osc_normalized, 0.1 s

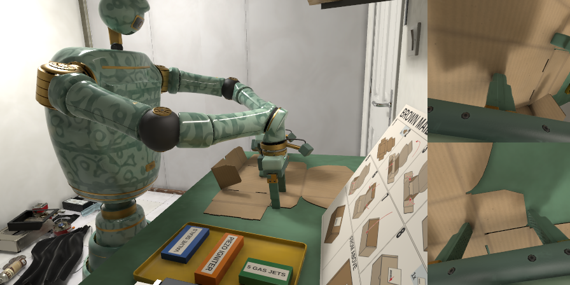R 588 -75 15, 8 3 -100, -5 -100 -3, 94. L 517 90 16, -2 -51 -86, -4 -86 51, 0. Base. Camera 677 -832 349, -32 92 -23, 95 32 -6

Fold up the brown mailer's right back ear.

[-0.004, 0.010, 0.006, 0.000, 0.000, 0.000, -0.68, 0.000, 0.000, 0.000, 0.000, 0.000, 0.000, 0.99, 0.000, 0.000, 0.000]
